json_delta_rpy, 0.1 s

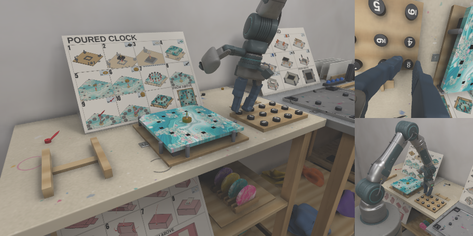R 523 -158 22, 12 17 -98, 55 81 21, 28. Base. Camera 253 497 280, 57 -72 -39, -79 -62 -2

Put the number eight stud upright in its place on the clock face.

{"arm": {"position": {"x": -0.6, "y": 0.4, "z": -2.7}}}
